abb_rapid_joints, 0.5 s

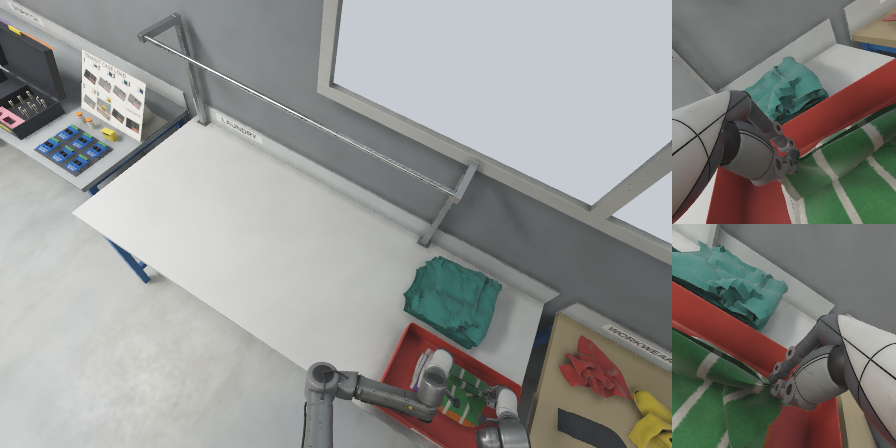R joints 29 14 -25 110 3 -86 40, 675 -131 122, 18 10 -98, 98 -2 18, 0, tips 17 42 134, 26 54 136, 2 52 134, -11 50 131. L joints 50 36 -62 110 16 -78 79, 679 56 122, 17 -11 -98, -98 2 -18, 0, tips 17 -42 135, 26 -55 136, 2 -54 135, -11 -49 131. Torso joints 733. Base. Camera 188 380 1461, 51 18 -84, 49 -86 11
T_ROB_R: MoveAbsJ [28.6,14.5,-25.2,110.4,3.0,-86.2,39.7], vmax, fine, tool0;
T_ROB_R: g_MoveTo 0.0;
T_ROB_R: Set_thumb [17.1,42.0,134.4];
T_ROB_R: Set_index [25.7,53.8,135.6];
T_ROB_R: Set_middle [2.4,52.4,134.1];
T_ROB_R: Set_ring [-11.4,50.0,131.0];
T_ROB_L: MoveAbsJ [50.2,35.6,-61.6,109.7,16.4,-78.1,79.1], vmax, fine, tool0;
T_ROB_L: g_MoveTo 0.0;
T_ROB_L: Set_thumb [17.1,-42.1,134.7];
T_ROB_L: Set_index [26.5,-54.7,135.9];
T_ROB_L: Set_middle [2.0,-54.0,135.1];
T_ROB_L: Set_ring [-11.3,-49.4,130.8];
Set_torso [732.7];
Set_base [0.0,0.0,0.0];

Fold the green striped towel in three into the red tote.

T_ROB_R: MoveAbsJ [23.9,14.7,-27.2,114.4,1.9,-87.7,40.8], vmax, fine, tool0;
T_ROB_R: Set_thumb [23.1,83.8,110.5];
T_ROB_R: Set_index [17.9,27.7,121.6];
T_ROB_R: Set_middle [5.7,41.6,127.6];
T_ROB_R: Set_ring [-11.3,51.5,131.6];
T_ROB_L: MoveAbsJ [46.6,35.9,-63.0,113.7,14.7,-80.4,80.1], vmax, fine, tool0;
T_ROB_L: Set_thumb [22.9,-85.8,110.0];
T_ROB_L: Set_index [18.0,-28.2,121.7];
T_ROB_L: Set_middle [5.5,-41.5,127.7];
T_ROB_L: Set_ring [-11.1,-51.0,131.5];
